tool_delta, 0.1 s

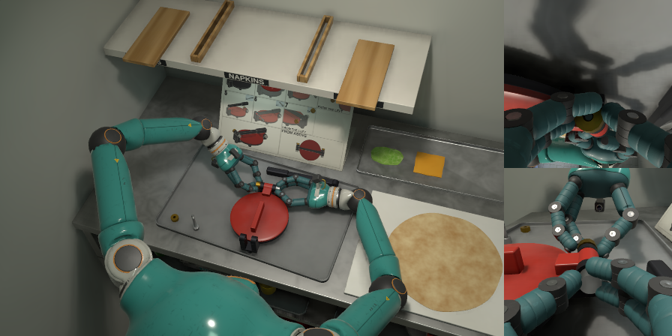R -13 1329 972, -95 10 30, 30 0 95, 6, tips 0 -13 145, 12 7 145, -12 13 146. L -90 1331 997, 62 68 -39, 49 5 87, 10, tips 0 19 145, 12 2 139, -12 -18 146. Base. Camera 1374, -6 78 62, 100 7 0

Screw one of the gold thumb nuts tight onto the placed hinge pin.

R500501499500500500494t500516492i500502501m500484493 L500500501509497491510t500505500i500484504m500497500 B500500500
